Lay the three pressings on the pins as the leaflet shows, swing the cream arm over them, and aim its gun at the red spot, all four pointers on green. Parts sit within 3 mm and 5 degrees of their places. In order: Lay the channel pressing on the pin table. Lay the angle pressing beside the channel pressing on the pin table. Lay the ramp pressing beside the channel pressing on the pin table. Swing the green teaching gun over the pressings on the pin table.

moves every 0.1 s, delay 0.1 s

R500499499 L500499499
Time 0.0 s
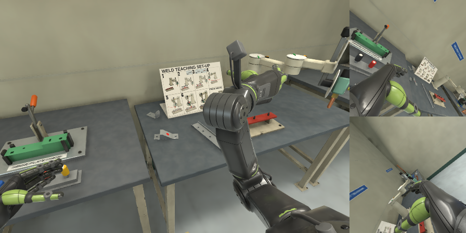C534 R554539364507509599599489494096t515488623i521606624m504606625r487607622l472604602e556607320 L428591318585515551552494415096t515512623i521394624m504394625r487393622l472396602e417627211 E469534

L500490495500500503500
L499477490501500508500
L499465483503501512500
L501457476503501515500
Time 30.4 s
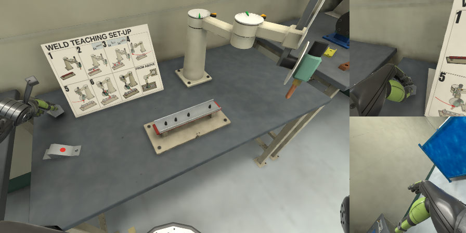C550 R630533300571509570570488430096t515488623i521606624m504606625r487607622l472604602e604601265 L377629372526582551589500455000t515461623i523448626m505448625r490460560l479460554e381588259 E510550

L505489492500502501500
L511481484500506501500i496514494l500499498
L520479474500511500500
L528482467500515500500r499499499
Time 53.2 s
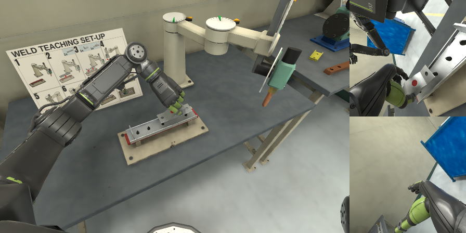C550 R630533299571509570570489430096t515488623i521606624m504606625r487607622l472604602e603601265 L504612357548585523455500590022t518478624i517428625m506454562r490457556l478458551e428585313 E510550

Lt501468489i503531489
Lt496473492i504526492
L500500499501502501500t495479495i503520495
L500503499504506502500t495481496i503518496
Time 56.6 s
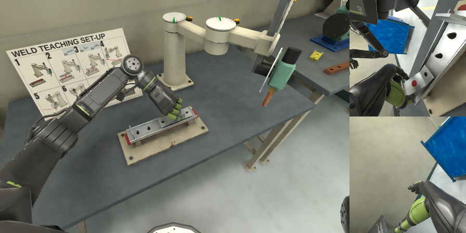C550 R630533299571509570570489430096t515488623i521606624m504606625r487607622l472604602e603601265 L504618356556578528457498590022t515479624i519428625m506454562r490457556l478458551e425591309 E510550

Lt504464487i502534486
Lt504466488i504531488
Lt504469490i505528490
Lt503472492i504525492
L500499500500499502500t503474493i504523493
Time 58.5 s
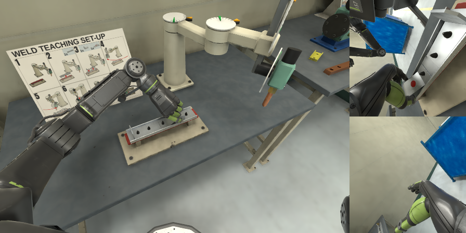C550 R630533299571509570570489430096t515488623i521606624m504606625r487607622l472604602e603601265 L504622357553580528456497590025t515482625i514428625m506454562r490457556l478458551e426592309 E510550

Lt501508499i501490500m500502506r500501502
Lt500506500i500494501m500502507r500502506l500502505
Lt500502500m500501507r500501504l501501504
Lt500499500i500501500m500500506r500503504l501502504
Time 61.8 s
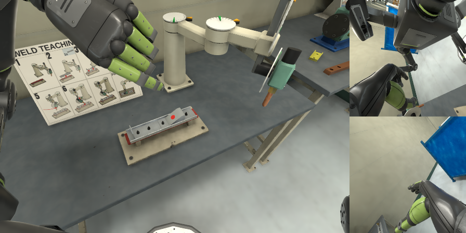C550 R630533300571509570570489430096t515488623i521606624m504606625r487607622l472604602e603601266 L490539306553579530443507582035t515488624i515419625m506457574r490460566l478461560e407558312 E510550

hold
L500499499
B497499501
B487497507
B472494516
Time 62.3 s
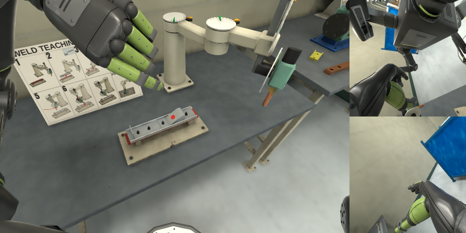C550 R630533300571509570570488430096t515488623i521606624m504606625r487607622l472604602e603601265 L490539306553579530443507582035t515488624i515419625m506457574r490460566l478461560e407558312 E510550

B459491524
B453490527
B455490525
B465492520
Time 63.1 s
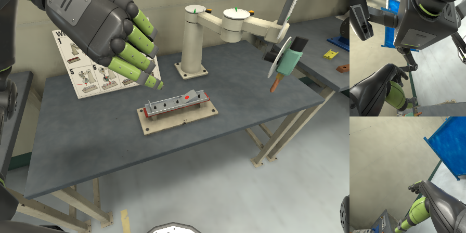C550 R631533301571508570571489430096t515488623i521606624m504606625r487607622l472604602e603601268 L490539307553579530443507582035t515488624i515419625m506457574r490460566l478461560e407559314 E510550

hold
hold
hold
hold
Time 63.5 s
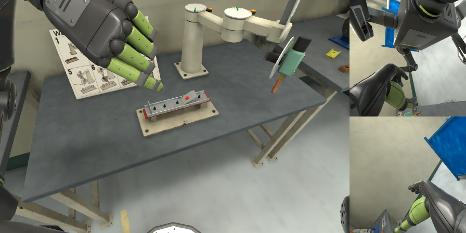C550 R630533299571509570570489430096t515488623i521606624m504606625r487607622l472604602e604601265 L490539306553579530444507582035t515488624i515419625m506457574r490460566l478461560e407558312 E510550

hold
hold
hold
R497506508501494500500t500511501i500489501m500488500r500488500l500491504e489511498
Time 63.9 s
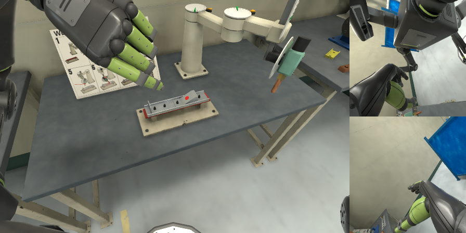C550 R630533300571509570570489430096t515488623i521606624m504606625r487607622l472604602e603601265 L490539306553579530443507582035t515488624i515419625m506457574r490460566l478461560e407558312 E510550

R494514520501488499500
R490520531503487495500t500513501i500486501m500488500r500489500l500493504
R489524536505487492500t500503500i500501500m500500499r500495500l500496502
R488529537507487490500t500513501i500494501m500496500r500494500l501495503
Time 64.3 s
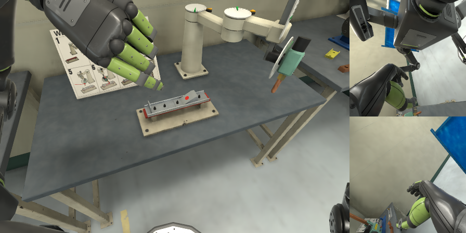C550 R628538308561505579579487440080t515499624i521594625m504595625r488595622l472596606e599608261 L490539306553579530443507582035t515488624i515419625m506457574r490460566l478461560e407558312 E510550

R489531534508487490500t500504500i500497500m500495500r500496500
R493532531507486491500i500497500r500496500
R496533528507485493500i500499499m500496500
R500533523506483496500t500507500i500499500r500499500
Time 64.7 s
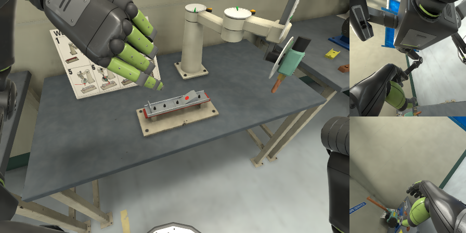C550 R623551325543489589587481455069t515506625i521590626m504590625r488590622l473590609e596617244 L490539306553579530444507582035t515488624i515419625m506457574r490460566l478461560e407558312 E510550

R503531519505483498500t501524498i500489500m500494500
R505530516505483499500t500506500i500498500m500498500e511495471
R506528514504482500500t500493500i500501500m500501500e512493474
R506526513503482501500
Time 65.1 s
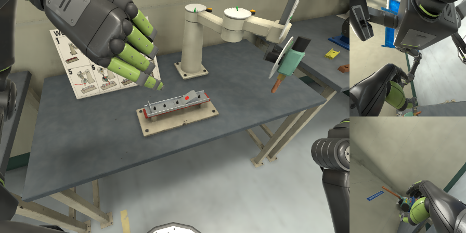C550 R622565335519479596595480477048t516521624i521583626m504585625r488589622l473589609e599617230 L490539306553579530444507582035t515488624i515419625m506457574r490460566l478461560e407558312 E510550

R506524512502482501500t500490500
R506522512501482501500
R506521512500482501500
R506518512499483501500
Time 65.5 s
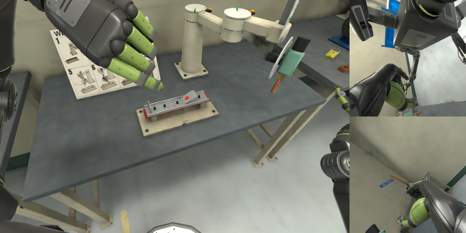C550 R624577341492476597598482504067t515506625i521588626m504588625r488589622l473589609e602615223 L490539306553579530443507582035t515488624i515419625m506457574r490460566l478461560e407558312 E510550

R505516513497483501500
R503513513495482502500
R502510513494483502500
R501505514493484501500
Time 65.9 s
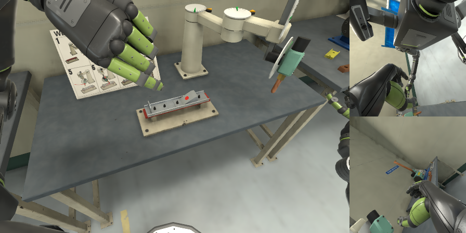C550 R625585347466480592594485531068t515506625i521588626m504588625r488589622l473589609e603614224 L490539306553579530443507582035t515488624i515419625m506457574r490460566l478461560e407558312 E510550

R499501515491484500500
R497496515490486500500
R496493515488487500500
R494491515487487500500
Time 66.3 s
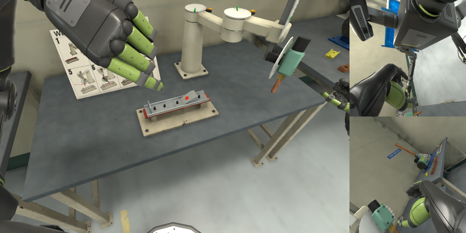C550 R623587354445490583584491554068t515506625i521588626m504588625r488589622l473589609e614605228 L490539306553579530443507582035t515488624i515419625m506457574r490460566l478461560e407558312 E510550

R493489515486488501500
R492487515486490501500
R492486515486491501500
R490486515485491501500e513457521
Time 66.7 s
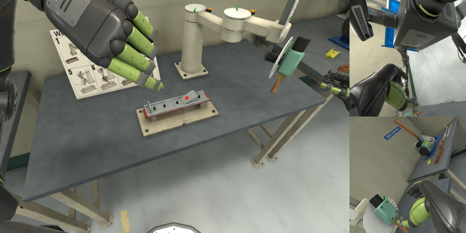C550 R620584361431505572572505569068t515506625i521588626m504588625r488589622l473589609e628583234 L490539306553579530443507582035t515488624i515419625m506457574r490460566l478461560e407558312 E510550

R488484516485491502500
R487486515487494501500
R485491514490496501500
R490495508495498500500
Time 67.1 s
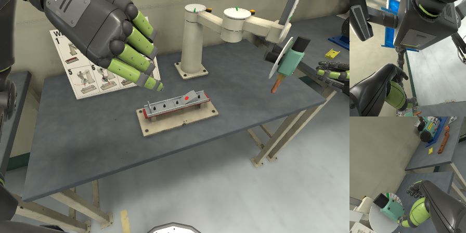C550 R615579367422517560563523574068t515506625i521588626m504588625r488589622l473589609e632569244 L490539306553579530443507582035t515488624i515419625m506457574r490460566l478461560e407558312 E510550

R495497502498499500500
hold
hold
R499499500
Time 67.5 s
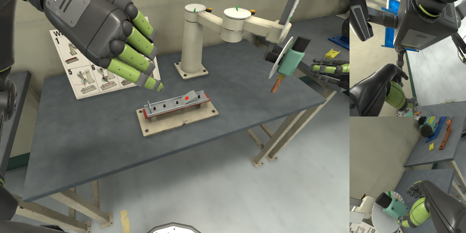C550 R613578369421520558561527574068t515506625i521588626m504588625r488589622l473589609e631568247 L490539306553579530444507582035t515488624i515419625m506457574r490460566l478461560e407558312 E510550

hold
R494500502
R484503506
R477505510
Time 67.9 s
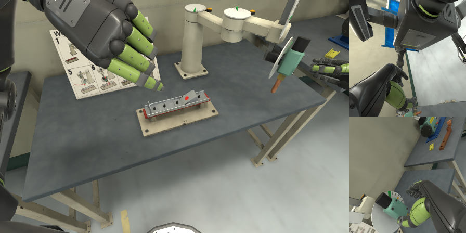C550 R612578370421520558561527574068t515506625i521588626m504588625r488589622l473589609e631568248 L490539306553579530443507582035t515488624i515419625m506457574r490460566l478461560e407558312 E510550

R478505512501500499500
R481504512
R484502510
R489501506
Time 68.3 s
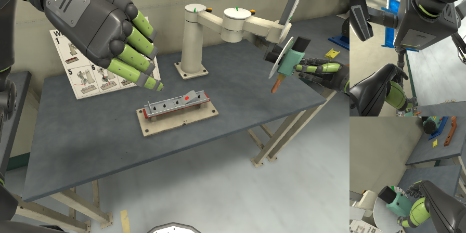C550 R603581375421520558561526575068t515506625i521588626m504588625r488589622l473589609e629570253 L490539306553579530443507582035t515488624i515419625m506457574r490460566l478461560e407558312 E510550

hold
hold
hold
Rt500510500i500492500m500489500r500490500l499491500
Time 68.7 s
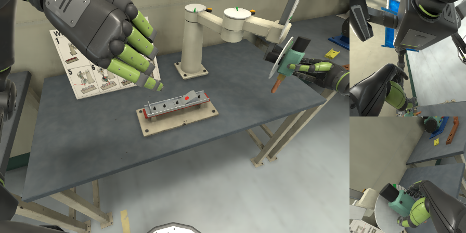C550 R600582377421520558561526575068t515506625i521588626m504588625r488589622l473589609e628570254 L490539306553579530444507582035t515488624i515419625m506457574r490460566l478461560e407558312 E510550

Rt500511500i500491500m500488500r500488500l499490500
Rt500511500i500490500m500488500r500488500l500490500
Rt500510500i500489500m500495500r500495500l500492499
Rt500503500i500494500r500495500l500496500
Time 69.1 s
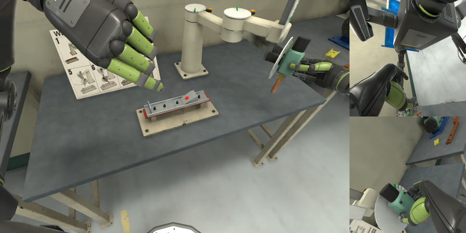C550 R600582377421520558561526575048t515515625i521580626m504577625r488578622l472579609e628570254 L490539306553579530443507582035t515488624i515419625m506457574r490460566l478461560e407558312 E510550

Rt500498500m500499500r500499500l500495500
Rt501514497i500492498m500495499r500497499
Rt503533491i499483496m500491498r500496499
Rt504547482i499476493m500487496r500494499
Rt504544483
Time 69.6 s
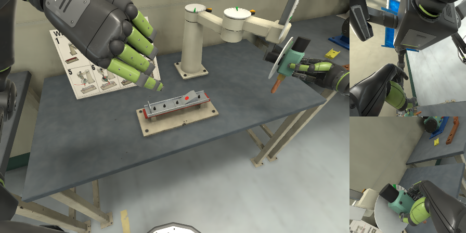C550 R600582377421520558561526575042t515518624i521575626m504575625r487576622l473573609e628570254 L490539306553579530443507582035t515488624i515419625m506457574r490460566l478461560e407558312 E510550

Rt505546482i500473492m501484496l500497500
Rt505543484i500474493m501485496r501493499
Rt504539486i500476494m501486496r501494499
Rt502533490i499480495m500489497r500495499
Rt501526493i499484497m500491498r500496499
Rt501521495i499487497m500492498r500497499
R499498499t501518496i499489498m500493498
R498497498t501517497i499490498r500498500
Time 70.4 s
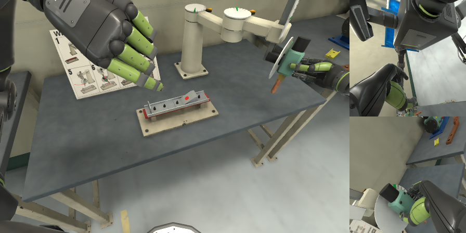C550 R600582377421520558561526575042t515517624i521575626m504575626r487575622l473570609e628570254 L490539306553579530443507582035t515488624i515419625m506457574r490460566l478461560e407558312 E510550

Rt501521496i500488498m500492498
Rt502530492i500483496m500490497r500497500
Rt503538488i500479495m500488497r500495499
Rt504539487
Rt504539487i499478494m501487496l500499500
R494497495500501500500t504538488
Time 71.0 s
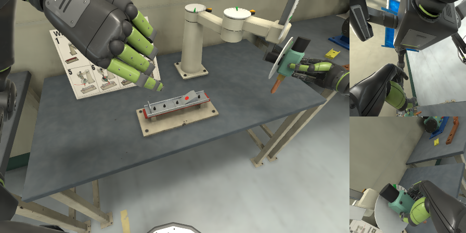C550 R600582377421520558561526575042t515518624i521574626m504575625r487575622l473570609e628570254 L490539306553579530444507582035t515488624i515419625m506457574r490460566l478461560e407558312 E510550

R488497490500503500500t503535490i499480495m501488497
R480498485500503500500t503532491i500481496m500489497
R474498482500504500500t502528493i500484497m500490498r501496499
R466499479500505501500t502525494i500485497m500491498e499516490
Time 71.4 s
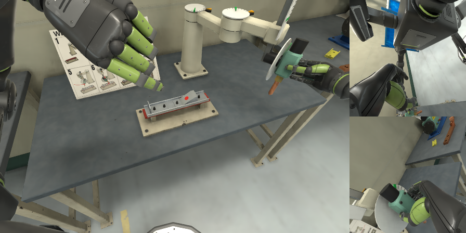C550 R596582373423521561564526572042t515518624i521574626m504575625r487575622l472569609e630568251 L490539306553579530444507582035t515488624i515419625m506457574r490460566l478461560e406558312 E510550

R459499477500506501500t502523495i500486497r501497500e496524491
R453499478500506500500t501522495i500487497r500498500e492527498
R451499481500506500500t501524495
R449499484500505501500t502528493i499486497r500497500
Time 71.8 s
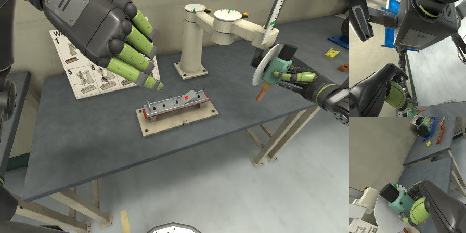C550 R582581364430521568572526565042t515516624i521574625m504574625r488575622l472568609e628576247 L490539306553579530443507582035t515488624i515419625m506457574r490460566l478461560e406558313 E510550

R448499488501505501500t503534491i499482496m501490498r500496499
R446500492501505501500t503537488i499480495m501489497r500496499
R444500495501505502500t503538488r500495499e468530531
R444500499501505502500r500496499e463527535
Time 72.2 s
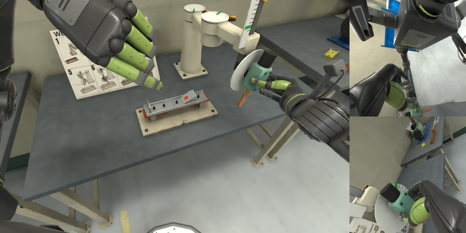C550 R563581357439522576579525556042t515516624i520573625m504573625r487573621l471568609e620588254 L490539306553579530443507582035t515488624i515419625m506457574r490460566l478461560e406558313 E510550

R446500501501505501500t504537489e457526536
R447501503501506501500t504535490i500481496m500490498e446531534
R449501505501507501500t503532491i500482496e440529531
R450501507501507500500t503530493i500484497m500491498r501497500e440519530
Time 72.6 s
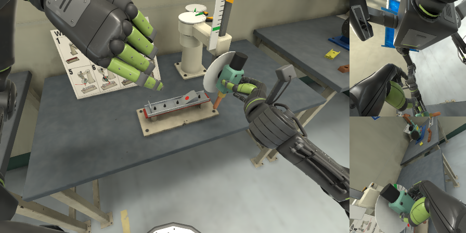C550 R541581354446521581583526549042t514517624i520573625m504574625r487574621l471569609e603600268 L490539306553579530444507582035t515488624i515419625m506457574r490460566l478461560e407558313 E510550

R451501509500507500500t503527494i500485497m501492498e444509528
R451501511500507500500t503524495i500487497e445502526
R453501515500507500500t502522496i500488498m501493498r500497499e446497524
R454501519500506500500t502521496e448493522
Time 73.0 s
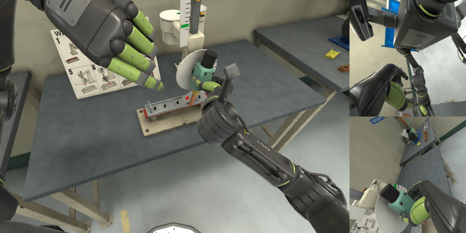C550 R521581357455520587588526540042t514516624i521573626m504574626r488574622l472569609e579605280 L490539306553579530444507582035t515488624i515419625m506457574r490460566l478461560e407558313 E510550

R456501521500506500500t502524495i500487497e456483524
R462501525500505499500t503528493i500485496m500492497e468472526
R470500528501502497500t503531492i500484496m500491497l500501500e478467525
R485500524503499492500t503533492i500483496r500497500e495468521
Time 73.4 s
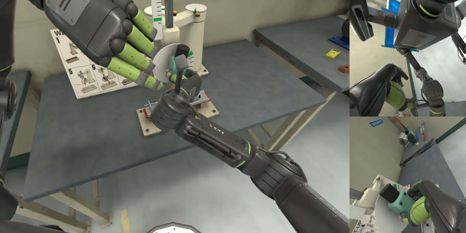C550 R502581366462520590591525533042t515516624i521573626m504574625r488574621l472568609e561597291 L490539306553579530443507582035t515488624i515419625m506457574r490460566l478461560e408558313 E510550

R501499513504497487500t503536490i499481495m500490497r500496499e512475514
R509499504505497483500t501535490
R506499499507499482500t499533490m501490497e505499500
R502499499507500481500t496532491i501479495r500498500e499503499
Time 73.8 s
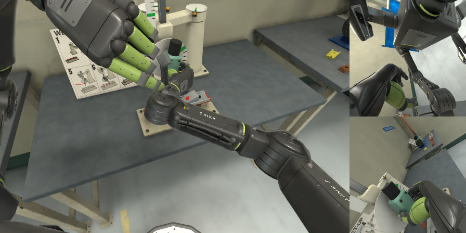C550 R499581372462520590593508537041t519518624i519575626m503573625r487572621l472569609e563587296 L491539306553579530444507582035t515488624i515419625m506457574r490460566l478461560e408558312 E510550

R500499500507501481500t496531492
R500499500507501481500t495530492i501479495m501491497
R501499500507501481500t495528493i501482496
R501499499507501482500t494526494i501483496m501492498
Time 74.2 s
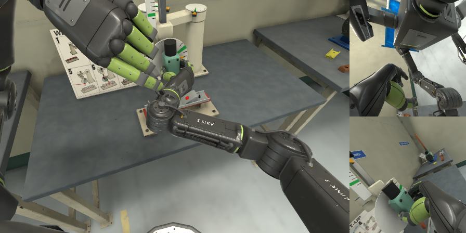C550 R499581372467520592591482537041t519518624i520575626m504573625r487572621l472569609e563587296 L490539306553579530444507582035t515488624i515419625m506457574r490460566l478461560e408558312 E510550

R501500499507501482500t494525494e502491504
R501509499507501483500t494525494
R501520500506501485500
R501530500503500490500t493527493i500481495m500491497
